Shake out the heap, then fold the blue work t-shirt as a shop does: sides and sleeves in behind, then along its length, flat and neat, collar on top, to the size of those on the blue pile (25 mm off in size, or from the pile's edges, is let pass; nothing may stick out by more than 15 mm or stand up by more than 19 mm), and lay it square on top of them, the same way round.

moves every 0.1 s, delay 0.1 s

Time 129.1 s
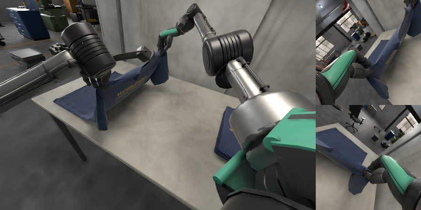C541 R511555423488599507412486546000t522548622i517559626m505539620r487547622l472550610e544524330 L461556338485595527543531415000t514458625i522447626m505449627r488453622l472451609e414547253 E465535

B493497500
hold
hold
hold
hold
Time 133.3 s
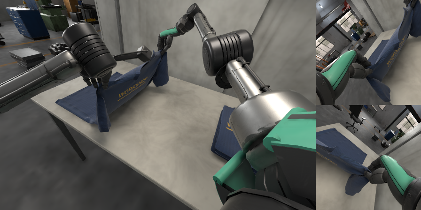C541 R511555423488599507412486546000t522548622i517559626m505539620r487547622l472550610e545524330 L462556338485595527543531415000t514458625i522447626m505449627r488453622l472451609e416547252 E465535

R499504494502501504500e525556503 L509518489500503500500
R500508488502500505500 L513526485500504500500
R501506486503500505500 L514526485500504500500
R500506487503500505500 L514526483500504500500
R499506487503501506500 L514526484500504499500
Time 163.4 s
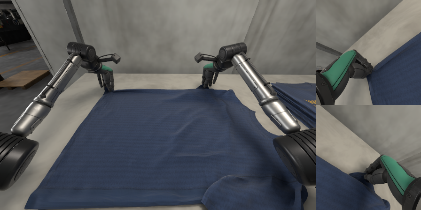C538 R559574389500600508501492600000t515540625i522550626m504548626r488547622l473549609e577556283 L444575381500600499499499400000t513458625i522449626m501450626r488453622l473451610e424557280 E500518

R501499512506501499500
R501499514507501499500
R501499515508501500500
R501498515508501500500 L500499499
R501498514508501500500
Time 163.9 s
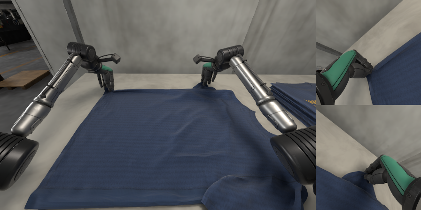C538 R560574395501598518503482598000t515540625i522550626m504548626r488547622l473549609e576556283 L444575381500600499499499400000t513457625i522449626m501450626r488453622l473451610e424557280 E500518

R501499514507501500500
R501499514507502500500
R501498514508502499500
R501499514508501499500
R501499514508501499500
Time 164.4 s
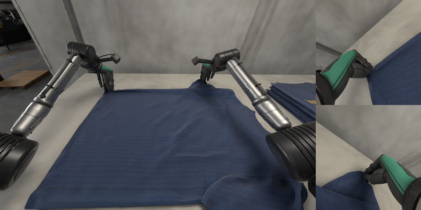C538 R560573403502595530505470595000t515540625i522550626m504548626r488547622l473549609e573555284 L444575381500600499499499400000t513457625i522449626m501450626r488453622l473451610e424557280 E500518

R501499511506501500500
R501499506
hold
hold
hold
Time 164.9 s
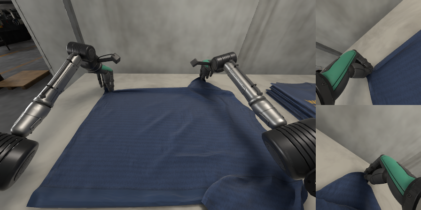C538 R561573408503593537506462592000t515540625i522550626m504547626r488547622l473549609e571553285 L444575381500600499499499400000t513457625i522449626m501450626r488453622l473451610e424557280 E500518

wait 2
Le496498499
Le490492499
Le484487498
L500500500e484485498
Le485484498
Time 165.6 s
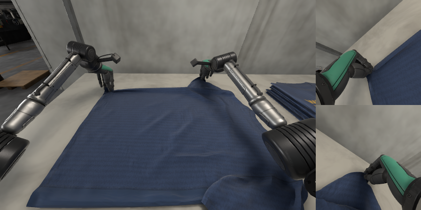C538 R561573408503593537506462593000t515540625i522550626m504547626r488547622l473549609e571553285 L444575381499600499499499400000t513457625i522449626m501450626r488453622l473451610e421554280 E500518

R500499500 Le487483498
Le488482497
Le489481497
hold
L500500499
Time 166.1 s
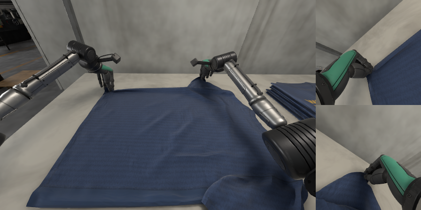C538 R561572408503593537506462592000t515540625i522550626m504547626r488547622l473549609e571553285 L444575381499600499499499400000t513457625i522449626m501450626r488453622l473451610e414546279 E500518

L501500499500500499500
L500499500
hold
hold
hold
hold
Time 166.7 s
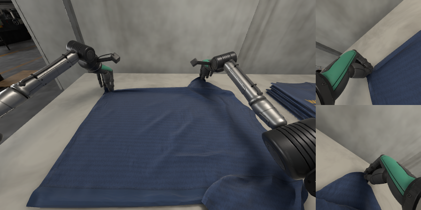C538 R561572408503593537506462593000t515540625i522550626m504547626r488547622l473549609e571553285 L444575381500600499499499400000t513457625i522449626m501450626r488453622l473451610e414545279 E500518

hold
Re505494500
Re510490500
Re512488500
Re510490500
Re509489500
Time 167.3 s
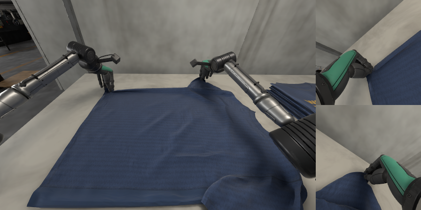C538 R561573408503593537506462592000t515540625i522550626m504547626r488547622l473549609e574551285 L444575381500600499499500400000t513457625i522449626m501450626r488453622l473451610e414545279 E500518

R499499500e508488500
Re508488500
hold
hold
hold
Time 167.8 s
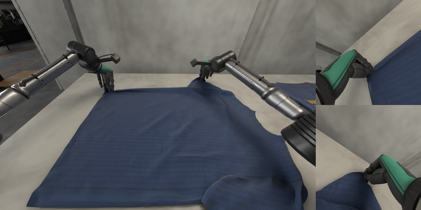C538 R561573408503593537506462592000t515540625i522550626m504547626r488547622l473549609e578545285 L444575381500600499499499400000t513457625i522449626m501450626r488453622l473451610e414545279 E500518

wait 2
R500498499
R500491498 L500497499
R501482496 L500494498501500500500
R501476493 L500491496502500500500e493495497
R500476489499500500500 L500491495502500500500
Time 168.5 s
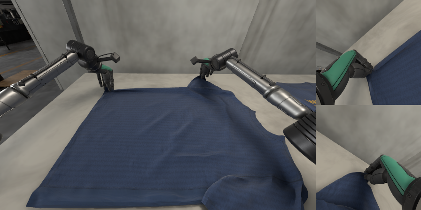C538 R561569407503593537506462592000t515540625i522550626m504547626r488547622l473549609e579545284 L444574381500600500499500400000t513457625i522449626m501450626r488453622l473451610e413545278 E500518

R499478484e518493494 L500491494503500500500
R500479481 L500493493503500500500
R500480477499499500500 L499493491504500500500
R499480474 L500493490504500500500
R499482471 L500493489505500500500
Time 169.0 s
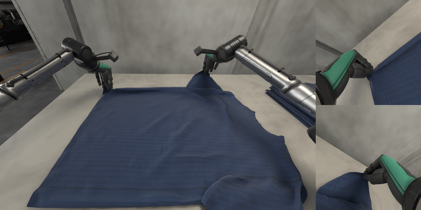C538 R560559399503593537506463593000t515540625i522550626m504548626r488547622l473549609e588542281 L444571378500600505499505400000t513457625i522449626m501450626r488453622l473451610e408544276 E500518

R500484468498499500500 L500494488505500500500
R500486466 L500494487506500500500
R499487463498499501500 L500494486506500500500
R498490461498499501500e524498483 L500495485507500500500
R499492460497499500500e524497481 L499497485507500499500
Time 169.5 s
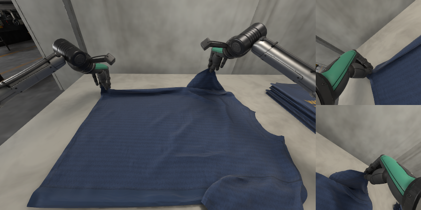C538 R560551383502594535505465594000t515540625i522550626m504548626r488547622l473549609e600543274 L444568373500599515499515401000t513457625i522449626m501450626r488453622l473451610e401546270 E500518

R499494459e522497481 L499498484507500499500
R499495458498499500500 L499498484507500500500
R499498457498499501500 L500498484507500500500
R499501457497499501500 L500500484507500500500
R499503458497499500500 L500500484507500500500
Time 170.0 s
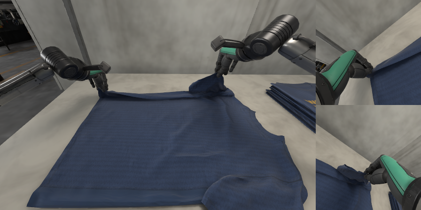C538 R560548363501595533503467594000t515540625i522550626m504548626r488547622l473549609e612542264 L444567365500596527499527404000t513458625i522449626m501450626r488453622l473451610e393548262 E500518

R499505459497499500500 L500501485507500500500
R499507461 L499502485506500499500
R499510462498499500500 L500503486506500499500
R499512464498499500500 L500504486506500500500
R499514466498499501500 L500504487506500500500
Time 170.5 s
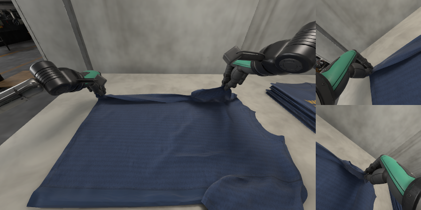C538 R560552343501595530502470595000t515540625i522550626m504548626r488547622l473549609e620542252 L443567358501592539499539408000t513458625i522449626m501450626r488453622l473451610e387549254 E500518

R499515469498499501500e511494477 L499505488505500500500
R499516472e510494478 L500505490504500500500e493498489
R499518476498500500500e508495481 L500506491504500500500
R500519479 L500505492504500500500
R500521482 L500508493503500500500
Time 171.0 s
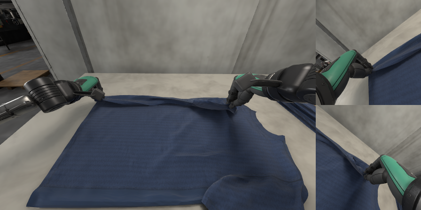C538 R559559327500596528502472596000t515540625i522550626m504548626r488547622l473549609e626540241 L443569353500588547499547412000t513458625i522449626m501450626r488453622l473451610e383549247 E500518

R500521486499499500500 L500507495502500500500
R500522491 L501507496
R500521494 L500507498501500500500
R500514497 L500505499
hold
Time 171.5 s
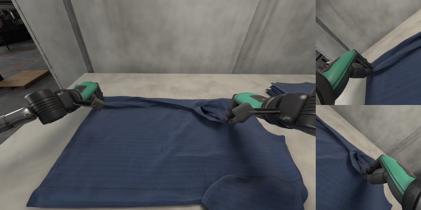C538 R559570321500597526501474597000t515540625i522550626m504548626r488547622l473549609e628540234 L444573351500587550499550413000t513458625i522449626m501450626r488453622l473451610e382550245 E500518

R500500500
hold
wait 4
R500500499 L499500496
R499501498 L498500493
L498501491
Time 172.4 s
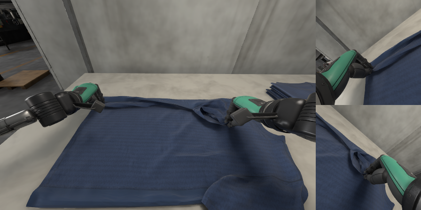C538 R559572321500597526501474597000t515540625i522550626m504548626r488547622l473549609e628540234 L443574350500587550499550413000t513458625i522449626m501450626r488453622l473451610e382550244 E500518

R499501498 L498501491
R500501498 L498501491
R500501498 L498501492
R499501498 L498501492
R499501498499500500500 L498501492
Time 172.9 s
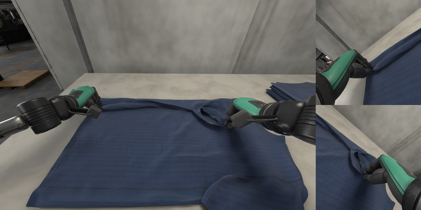C538 R559572320500597526501474597000t515540625i522550626m504548626r488547622l473549609e628540233 L442574346500586550499550414000t513458625i522449626m501450626r488453622l473451610e380549241 E500518

R499501498 L499500494
hold
hold
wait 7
R500499499t504535481i497480490m501491494r500502500l499501500 L500499499t506466482i497520490m503510494r499498500l499498500
R500499498t502516492i499495497m500504498r499510501l498508501 L500499497t504485492i498506496m502500497r499493500l498490501
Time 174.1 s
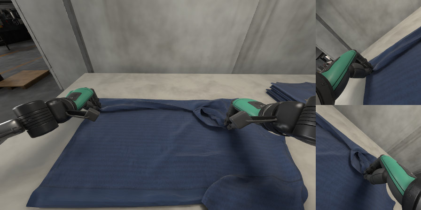C538 R559573319500597525501475597000t515540625i522550626m504548626r488547622l473549609e628540233 L442575344500586550499550414000t513458625i522449626m501450626r488453622l473451610e379548239 E500518

Rt500493498i499512500m498516499r500515500l499516501 L499498496t502509499i499489500m501487500r499483500l499484501
R500499498t498484500i499516500m498517500r500516500l500518500 L499498496t502518500i499484500m502484500r500481500l500480500
R500499498t499480501i499518499m498516500l501512499 L500499497t503521501i500482500m502485500l501487499
R500499498t499487501i500510499m499509500r500508500l501506499 L500499497t501513501i500490500r501492500l501494499
R500499498t500496501i500503500m499503500l501504499 L500499497t500504500i500497499m501497499l501498499
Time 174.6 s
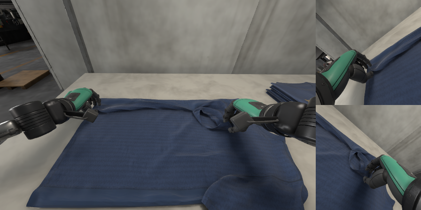C538 R559572319500597525501475597023t515528624i521567626m505566625r488565622l472568610e629540233 L442574343500586550499550414023t515472624i521433626m503434626r487434622l472431610e379548238 E500518

R500499498i500499500 L500498496i500501500
R500499497 L500498496t500499500i500501500m500501500l500499500
Rt500501500i500499500 L500498497
L500499498
hold
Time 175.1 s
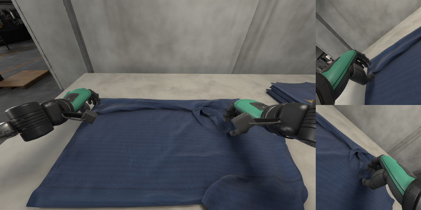C538 R559572318500597525501475597030t515524625i521569625m504569625r487569622l473572609e629539232 L442573341500586550499550414030t515476624i521431626m504431625r488430622l472429609e378547237 E500518

hold
R500498499 L500498499
R500491498 L500491496
R500482498 L500482492
R500474498 L500475491
R500472499 L500474493
